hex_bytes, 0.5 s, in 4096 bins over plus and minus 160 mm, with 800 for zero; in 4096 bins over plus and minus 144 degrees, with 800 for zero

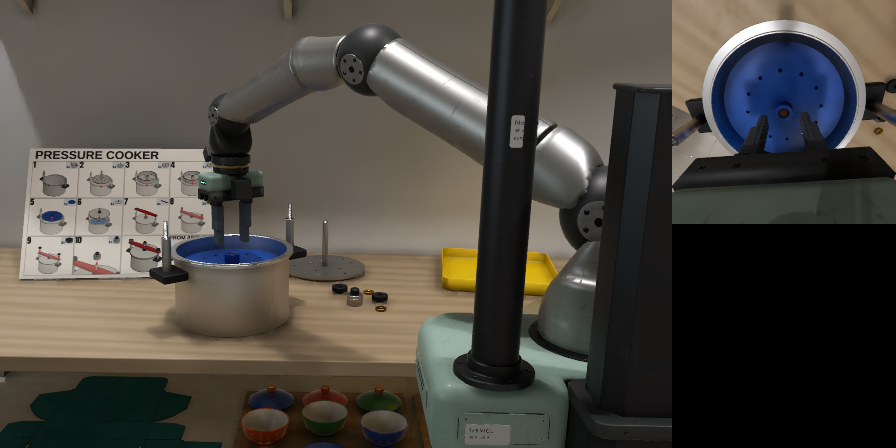R -185 341 1311, 0 100 0, 78 0 63, 42. Base. Camera 498, 0 23 97, 100 -2 0

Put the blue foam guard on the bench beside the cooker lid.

8057FB96E8008008009DA800800800
